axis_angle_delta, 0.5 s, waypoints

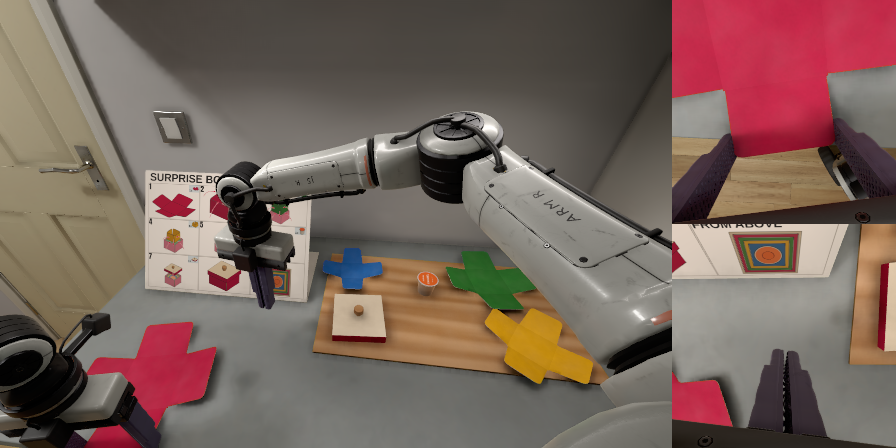R 550 -110 104, 0 0 -100, -70 -71 0, 3. L 464 175 16, 0 0 -100, -40 -91 0, 99. Base. Camera 147 -44 551, 72 -41 -56, -50 -87 0

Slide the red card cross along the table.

right position: 0.8 -0.2 -2.8; rotation: -0.55 0.78 0.30 0.1; gripper: 0.6
left position: -4.2 -4.8 0.2; rotation: 0.00 -0.01 -1.00 10.6; gripper: 9.8
base: 0.0 0.0 0.0
